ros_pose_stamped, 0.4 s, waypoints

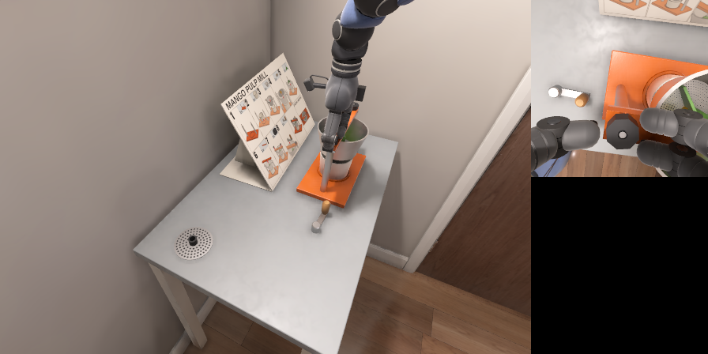R 821 -209 200, 0 0 -100, 50 -86 0, 32, tips 0 -28 158, 15 26 160, -15 26 160. Base. Camera 453 280 618, 59 -44 -68, -60 -80 -1
pose: {position: {x: 0.8208, y: -0.2092, z: 0.2001}, orientation: {x: -0.966, y: -0.260, z: -0.001, w: 0.000}}
gripper: {position: 0.0322}
thumb: {thumb_x: 0.0000, thumb_y: -0.0282, thumb_z: 0.1583}
index: {index_x: 0.0152, index_y: 0.0265, index_z: 0.1603}
middle: {middle_x: -0.0152, middle_y: 0.0265, middle_z: 0.1602}
base: {forward: 0.0000, left: 0.0000, turn_left: 0.000}

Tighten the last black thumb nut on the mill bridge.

pose: {position: {x: 0.8204, y: -0.2095, z: 0.2000}, orientation: {x: -0.945, y: -0.327, z: 0.000, w: 0.001}}
gripper: {position: 0.0326}
thumb: {thumb_x: 0.0000, thumb_y: -0.0284, thumb_z: 0.1584}
index: {index_x: 0.0152, index_y: 0.0266, index_z: 0.1602}
middle: {middle_x: -0.0152, middle_y: 0.0264, middle_z: 0.1602}
base: {forward: 0.0001, left: 0.0000, turn_left: 0.000}
